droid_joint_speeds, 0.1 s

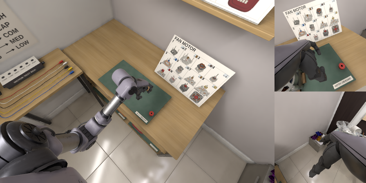R joints -3 7 135 -21 -100 66, 403 -362 247, 31 13 -94, 38 -92 0, 96, tips 15 -12 123, 26 105 124, 5 106 125, -16 106 122, -40 102 103. L joints 4 8 116 23 -87 12, 470 232 148, -12 -33 -94, -99 4 11, 26, tips 15 -18 108, 23 -75 110, 5 -44 74, -11 -41 66, -27 -37 59. Torso joints 480. Base. Head 43 63. Camera 206 43 833, 33 31 -89, 68 -73 0

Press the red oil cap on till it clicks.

[0.01, 0.03, 0.00, 0.02, -0.01, 0.02, 0.00, 0.000, 0.000, 0.000, 0.000, 0.000, 0.000, 0.000, 0.000, 0.000, 0.000, 0.000, 0.000, 0.000, 0.000, 0.000, 0.01, -0.29, -0.47, 0.20, 0.23, -0.60, 0.72, 0.000, 0.000, 0.000, 0.000, 0.000, 0.000, 0.000, 0.000, 0.000, 0.000, 0.000, 0.000, 0.000, 0.000, 0.000, 0.000, 0.000, 0.000, 0.00, 0.00, 0.00]
